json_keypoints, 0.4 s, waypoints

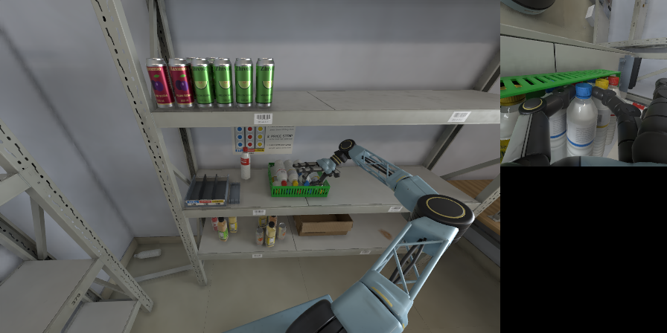R 672 -342 1027, 4 73 -68, 18 67 72, 25, tips 0 -25 176, 30 123 159, 0 23 178, -30 123 158. Base. Head -15 34. Camera 26 179 1651, 80 -22 -56, -27 -96 0
{"arm": {"points": [667.6, -429.7, 1108.9, 668.5, -357.3, 1010.7, 676.4, -327.5, 1042.9], "thumb": [0.0, -24.9, 175.5], "index": [30.3, 122.7, 158.6], "middle": [0.0, 22.9, 177.6], "ring": [-30.3, 123.2, 158.4]}, "base": [0.0, 0.0, 0.000], "head": [-0.270, 0.595]}

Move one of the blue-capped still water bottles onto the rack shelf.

{"arm": {"points": [661.2, -432.0, 1125.5, 667.9, -352.2, 1035.0, 674.4, -334.6, 1055.3], "thumb": [0.0, 3.6, 161.8], "index": [30.3, 110.8, 168.0], "middle": [0.0, -21.6, 153.2], "ring": [-30.3, 110.1, 168.6]}}
